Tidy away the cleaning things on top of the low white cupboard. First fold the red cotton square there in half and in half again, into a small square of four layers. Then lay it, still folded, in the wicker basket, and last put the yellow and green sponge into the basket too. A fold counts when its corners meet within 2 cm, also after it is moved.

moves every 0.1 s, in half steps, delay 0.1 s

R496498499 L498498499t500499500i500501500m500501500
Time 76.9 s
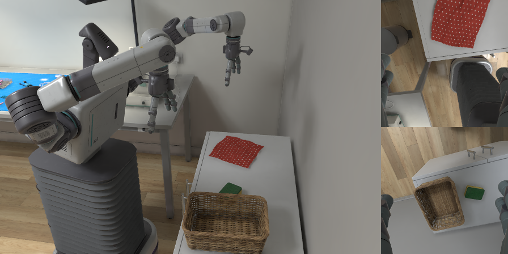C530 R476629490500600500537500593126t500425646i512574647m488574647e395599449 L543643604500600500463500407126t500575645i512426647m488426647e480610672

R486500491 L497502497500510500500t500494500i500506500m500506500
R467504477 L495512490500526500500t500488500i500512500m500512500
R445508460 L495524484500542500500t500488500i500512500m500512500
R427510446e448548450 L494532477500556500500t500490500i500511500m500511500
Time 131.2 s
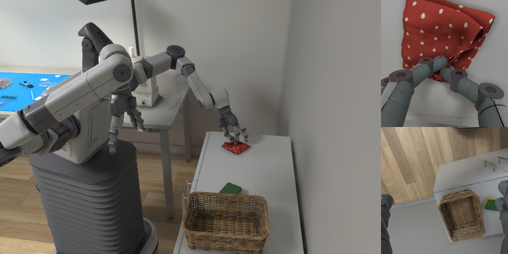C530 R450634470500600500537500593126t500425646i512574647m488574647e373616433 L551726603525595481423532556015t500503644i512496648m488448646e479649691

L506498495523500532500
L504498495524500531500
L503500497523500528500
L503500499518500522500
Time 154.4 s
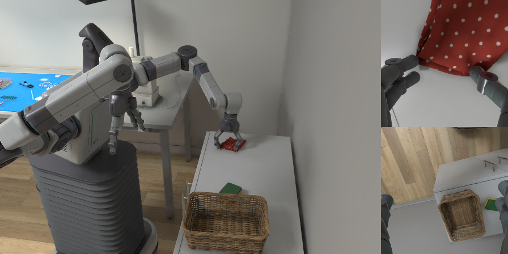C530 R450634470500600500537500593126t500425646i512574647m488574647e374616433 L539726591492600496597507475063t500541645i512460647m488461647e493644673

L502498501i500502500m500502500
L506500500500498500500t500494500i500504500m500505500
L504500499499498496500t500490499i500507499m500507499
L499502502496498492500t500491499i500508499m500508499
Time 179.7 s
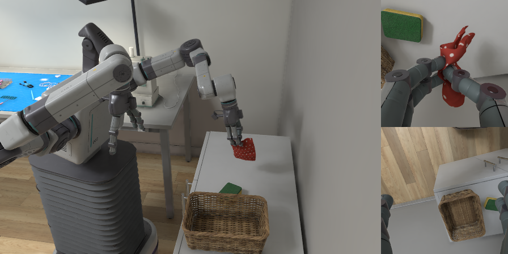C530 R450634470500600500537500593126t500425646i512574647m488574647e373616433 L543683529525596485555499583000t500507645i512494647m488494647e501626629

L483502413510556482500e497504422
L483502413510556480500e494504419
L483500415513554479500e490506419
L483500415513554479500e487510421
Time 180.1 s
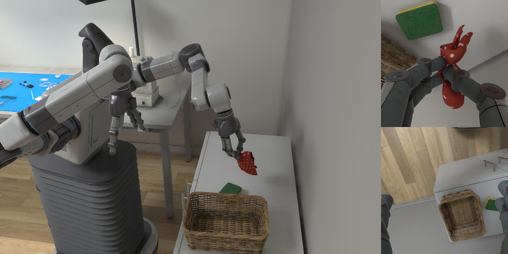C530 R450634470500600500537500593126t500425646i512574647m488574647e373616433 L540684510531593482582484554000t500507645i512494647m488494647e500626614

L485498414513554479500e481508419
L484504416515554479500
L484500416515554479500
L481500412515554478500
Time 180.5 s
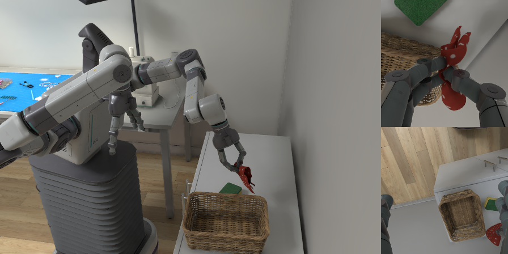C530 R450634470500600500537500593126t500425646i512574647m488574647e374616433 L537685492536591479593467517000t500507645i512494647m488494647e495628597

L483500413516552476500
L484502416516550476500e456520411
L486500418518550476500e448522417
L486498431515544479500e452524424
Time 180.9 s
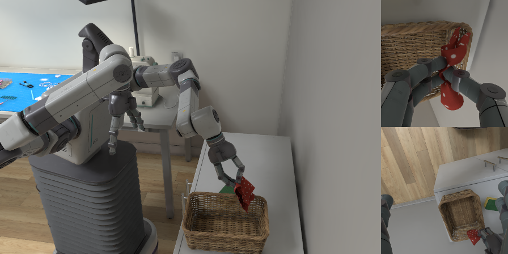C530 R450634470500600500537500593126t500425646i512574647m488574647e374616433 L534685472542587475585452477000t500506645i512494647m488494647e487632580

L488500444512534483500
L494498471507518490500
hold
L499496504498502499500
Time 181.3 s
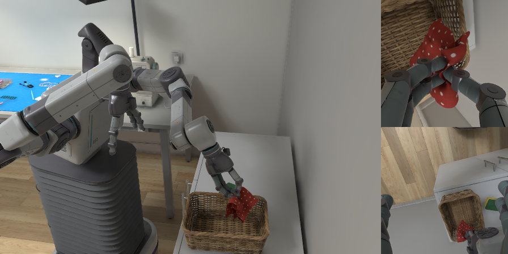C530 R450634470500600500537500593126t500425646i512574647m488574647e374616433 L532686462545585473573447457000t500506645i512494647m488494647e481635572

hold
hold
hold
hold
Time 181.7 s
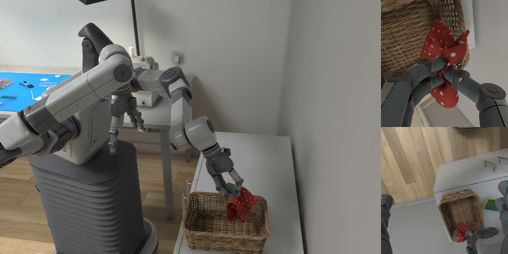C530 R450634470500600500537500593126t500425646i512574647m488574647e374616433 L532686462545585472573447457000t500506645i512494647m488494647e481635573

L496498505
L498498508
L498496508
hold
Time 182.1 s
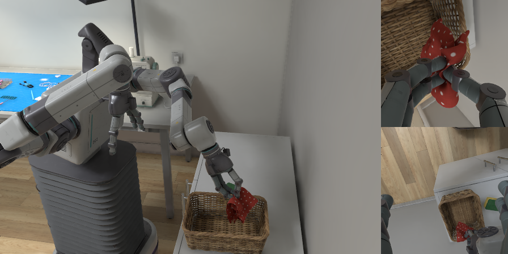C530 R450634470500600500537500593126t500425646i512574647m488574647e374616433 L532686462545585472573447457000t500506645i512494647m488494647e482635573

hold
hold
hold
L501516503499498497500
L504538501496496492500
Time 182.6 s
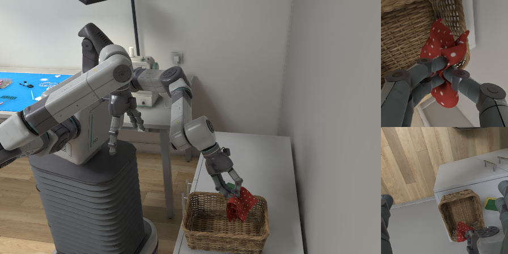C530 R450634470500600500537500593126t500425646i512574647m488574647e374616433 L532687462546584472573446457000t500506645i512494647m488494647e482635573

L506554500495494490500
L508558500493490487500
L511556497493490487500
L512552495495492490500e488538477
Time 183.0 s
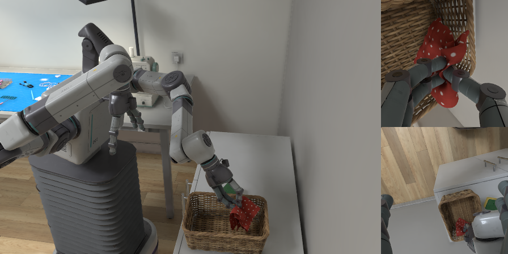C530 R450634470500600500537500593126t500425646i512574647m488574647e374616433 L534699461554579472571439464000t500506645i512494647m488494647e483641573

L507540498497494495500e486528479
L495528503
L477520512
L463518518501500504500
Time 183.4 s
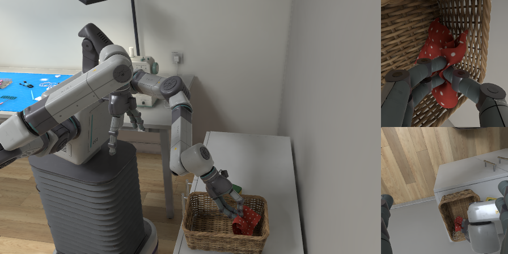C530 R450634470500600500537500593126t500425646i512574647m488574647e374616433 L534706461556578473570437466000t500506645i512494647m488494647e482644571

L454518519504500508500
L453522517507500513500
L461528511508500515500
L475532507507500517500
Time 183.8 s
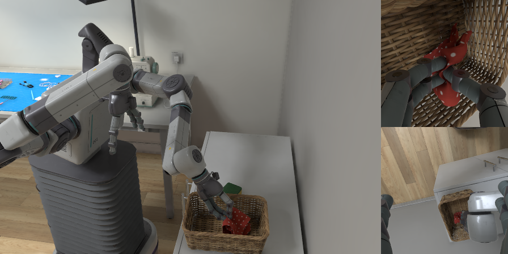C530 R450634470500600500537500593126t500425646i512574647m488574647e374616433 L525712464550583476575444464000t500506645i512494647m488494647e484644573

L487532502508500515500
L496530501506500514500
L502524501503500509500
L508518502503500505500
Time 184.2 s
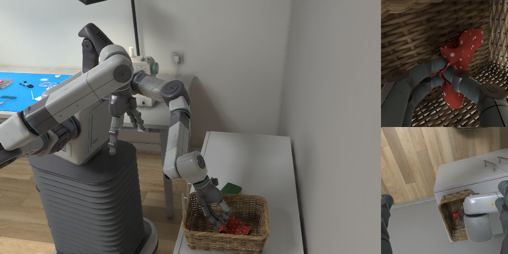C530 R450634470500600500537500593126t500425646i512574647m488574647e374616433 L524719464542589480580454462000t500506645i512494647m488494647e482650570

L506512502503500505500
L506508502
L503502503501500503500
hold
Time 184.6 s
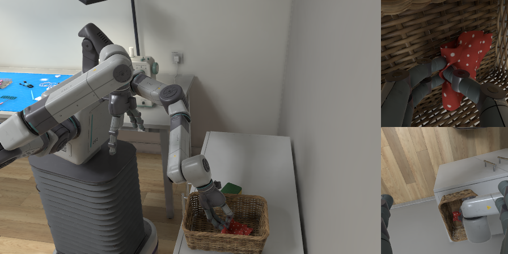C530 R450634470500600500537500593126t500425646i512574647m488574647e374616433 L525722463539590481581457461000t500506645i512494647m488494647e480652568

hold
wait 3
L499496502
hold
L499496504
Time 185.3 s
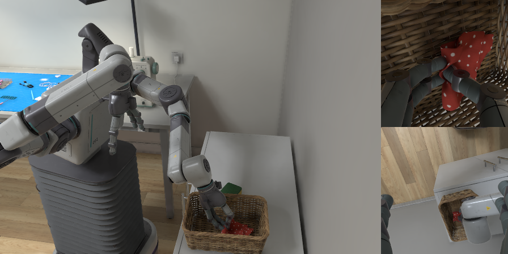C530 R450634470500600500537500593126t500425646i512574647m488574647e374616433 L525722463539590481581457461000t500506645i512494647m488494647e479653568

hold
hold
L500480506497500495500e501488503
L502466507495500490500e508474513
L503458509494498486500
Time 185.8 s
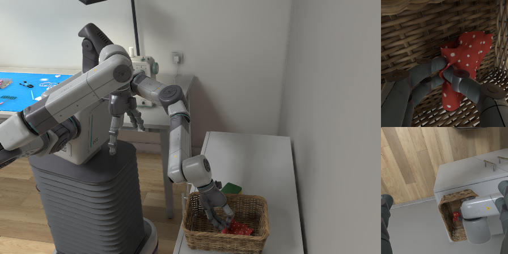C530 R450634470500600500537500593126t500425646i512574647m488574647e374616433 L526718463542588480580453462000t500506645i512494647m488494647e481649569

L501460509493496487500
L498468508495496490500
L498478508496496492500
L496488505
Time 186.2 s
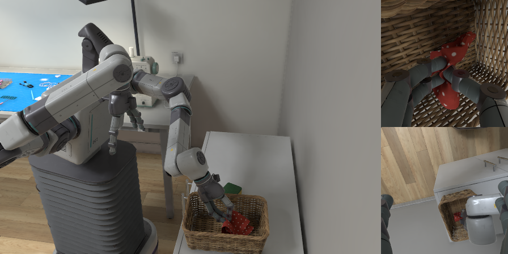C530 R450634470500600500537500593126t500425646i512574647m488574647e374616433 L526712465549584478577446466000t500506645i512494647m488494647e483644572

hold
hold
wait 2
L502478501497500495500
L509458499495500490500
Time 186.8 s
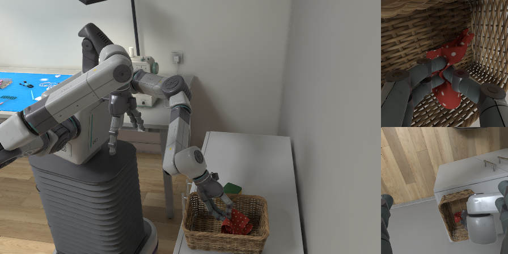C530 R450634470500600500537500593126t500425646i512574647m488574647e374616433 L526711464551583477576445466000t500506645i512494647m488494647e483644572

L517442493494500486500
L523442488493500483500e487484488
L526450485493500483500
L528460484494500486500
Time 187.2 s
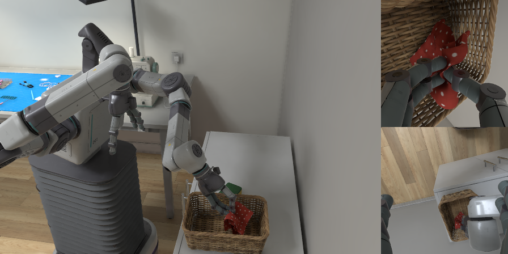C530 R450634470500600500537500593126t500425646i512574647m488574647e374616433 L531700461559576474569435469000t500506645i512494647m488494647e482639572

L525476487495500490500
L518488491
L508494496499500497500
L502494501499500497500
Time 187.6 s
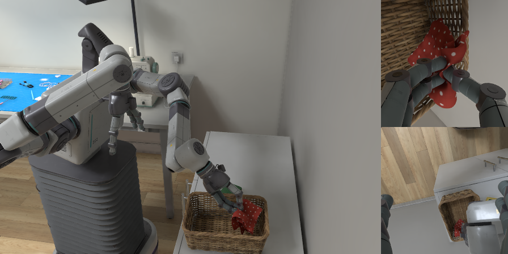C530 R450634470500600500537500593126t500425646i512574647m488574647e374616433 L535697459563573472567431471000t500506645i512494647m488494647e480641570

hold
hold
hold
hold
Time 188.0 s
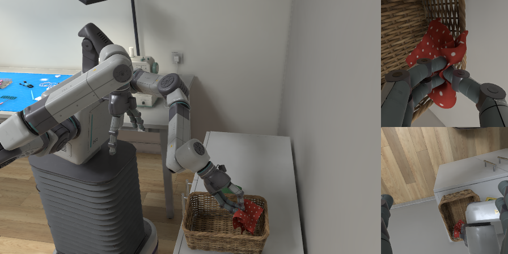C530 R450634470500600500537500593126t500425646i512574647m488574647e374616433 L535697458563572472566431471000t500506645i512494647m488494647e480641570

L495514503497500495500
L494530500495500490500e505538497
L494538500493500487500e507546498
L495536503493500487500e506542500
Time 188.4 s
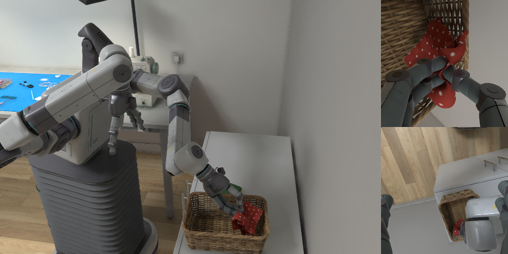C530 R450634470500600500537500593126t500425646i512574647m488574647e374616433 L535702458567568470562426473000t500506645i512494647m488494647e481645570

L489524507495500490500e507530504
L481514513498500493500e510522509
L477502520
L472500523
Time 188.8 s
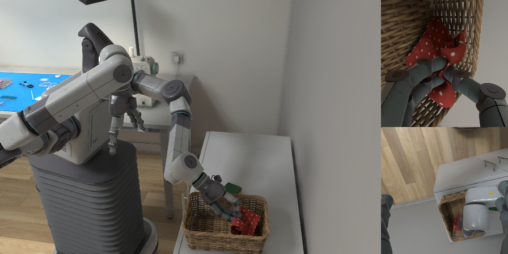C530 R450634470500600500537500593126t500425646i512574647m488574647e374616433 L533706459571563469558423475000t500506645i512494647m488494647e484649573

L472498523499500502500
L470498522501500503500
L475498519503500505500
L478498516
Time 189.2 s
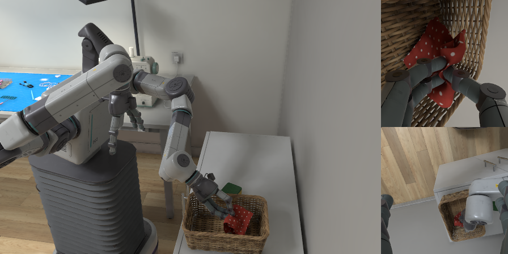C530 R450634470500600500537500593126t500425646i512574647m488574647e374616433 L527706463570564469559423474000t500506645i512494647m488494647e487646576

L486498510501500503500
hold
hold
hold
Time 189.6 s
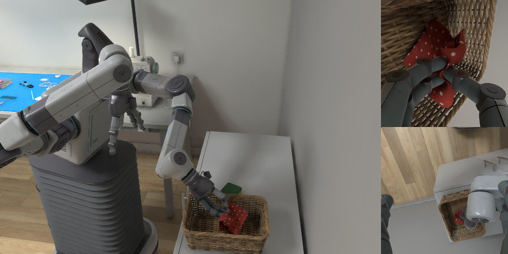C530 R450634470500600500537500593126t500425646i512574647m488574647e374616433 L525707465569566469560425474000t500506645i512494647m488494647e487646577

hold
hold
L499498504
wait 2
L499498502
hold
L497494501
L501472503497502497500
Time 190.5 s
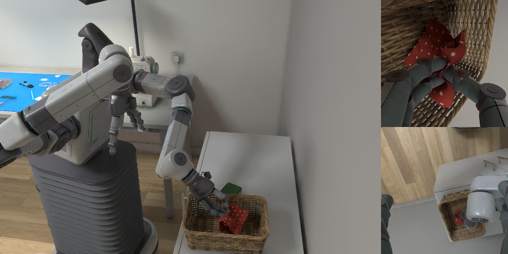C530 R450634470500600500537500593126t500425646i512574647m488574647e374616433 L525707465569566470560425473000t500506645i512494647m488494647e487646577

L506450500496504492500
L517430499497504491500
L526418496497506491500e498468506
L538418493496506492500e498470508
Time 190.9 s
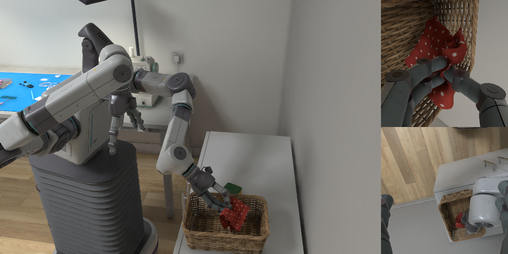C530 R450634470500600500537500593126t500425646i512574647m488574647e374616433 L528694464571561466555421473000t500506645i512494647m488494647e488641579

L549422490494508492500e499478504
L562434490494508492500
L572444491495506490500
L577462488495504490500
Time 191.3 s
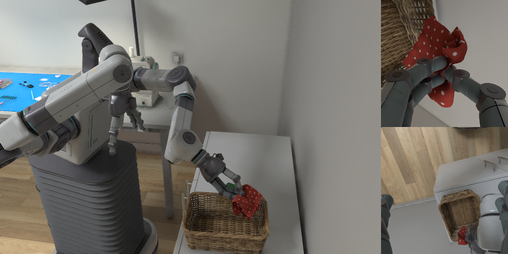C530 R450634470500600500537500593126t500425646i512574647m488574647e374616433 L539682461573556461550417474000t500506645i512494647m488494647e488637580

L582478486495506490500
L582492486496506492500
L579502487497504495500
L566514491497502497500
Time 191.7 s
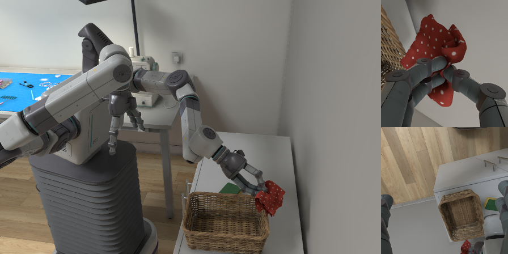C530 R450634470500600500537500593126t500425646i512574647m488574647e374616433 L558679457574551457544414474000t500506645i512494647m488494647e485644575

L547524496
L525536501500502500500
L503546505501500503500
L483548507503498505500
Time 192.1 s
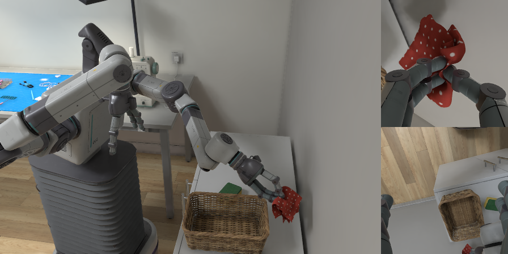C530 R450634470500600500537500593126t500425646i512574647m488574647e374616433 L565686456574551456544414474000t500506645i512494647m488494647e482651570

L468546509504496508500e494514494
L459540510504496508500e501502498
L454534513504494508500
L452536514504492508500
